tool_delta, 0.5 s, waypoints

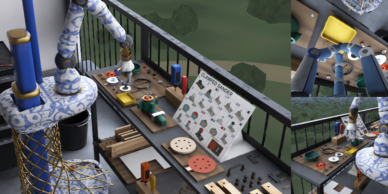R -108 1175 2176, -2 100 3, -48 -4 87, 5, tips 0 -7 145, 11 5 146, -11 5 146. Base. Camera 1298, 0 50 86, 100 0 0

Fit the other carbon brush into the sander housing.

R497374486499501500495t500504498i492497496m508497497 B500500500
